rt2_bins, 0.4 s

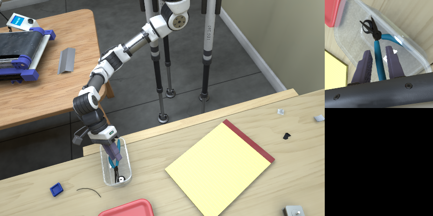R 873 -118 53, 44 41 -80, -17 -84 -52, 25. Camera 1159 186 828, -55 -19 -81, -20 98 -9

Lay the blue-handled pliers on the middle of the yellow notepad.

0 128 128 128 128 128 128 255
